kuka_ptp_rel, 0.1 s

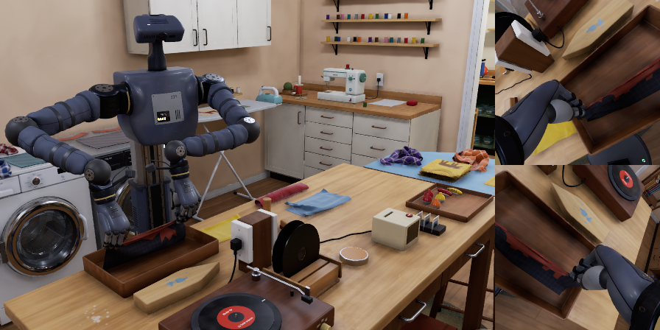R joints 71 70 -89 99 77 -60 19, 481 -373 107, -37 -7 -93, 90 22 -38, 0, tips 12 47 123, 22 49 125, 1 52 127, -13 47 122, -27 49 109. L joints 70 -4 -91 83 55 -89 96, 438 -142 107, -37 -7 -93, -92 -12 37, 0, tips 17 -43 125, 23 -55 127, 5 -49 127, -13 -47 122, -28 -49 109. Torso joints 817. Base. Camera 1724 -780 734, -78 55 -30, 59 81 -2

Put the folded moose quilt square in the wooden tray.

R: PTP_REL {A1 -0.06, A2 -0.31, A3 0.00, A4 -0.41, A5 0.08, A6 0.09, A7 -0.37}
L: PTP_REL {A1 -0.06, A2 -0.06, A3 -0.04, A4 -0.35, A5 -0.05, A6 0.21, A7 -0.22}
